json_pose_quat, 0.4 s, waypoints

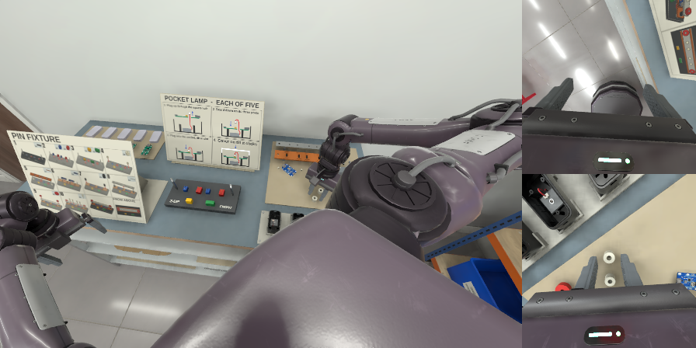R 206 -499 46, -1 12 -99, 100 6 0, 36. L 621 128 106, 0 0 -100, 0 -100 0, 110. Base. Head -49 52. Camera 104 -61 681, 40 -47 -79, -76 -65 0
{"right": {"position": [0.206, -0.499, 0.046], "rotation": [0.045, -0.685, -0.726, -0.041], "gripper": 0.036}, "left": {"position": [0.621, 0.128, 0.106], "rotation": [0.001, -1.000, 0.000, 0.001], "gripper": 0.110}, "base": [0.000, 0.000, 0.000], "head": [-0.864, 0.903]}

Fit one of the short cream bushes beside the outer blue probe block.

{"right": {"position": [0.205, -0.500, 0.026], "rotation": [0.044, -0.685, -0.726, -0.041]}, "left": {"position": [0.621, 0.128, 0.107], "rotation": [0.000, -1.000, 0.000, 0.000]}}
